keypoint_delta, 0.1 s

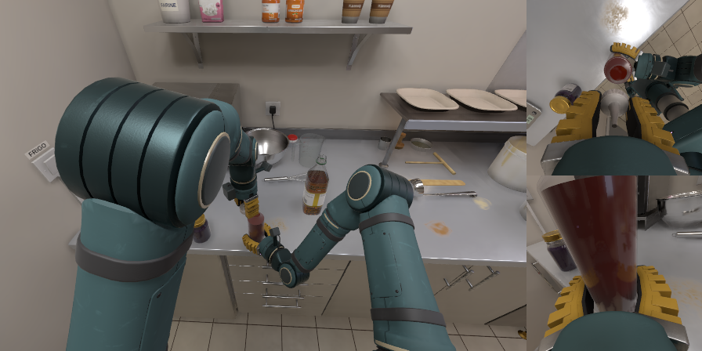R -29 651 442, -60 17 78, 79 -1 61, 51. L -50 482 420, 1 100 0, 57 0 -82, 34. Camera 714, 0 65 76, 100 0 0

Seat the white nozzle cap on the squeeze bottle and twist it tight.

R500500500509500505493500493 L500500500494500509506500492
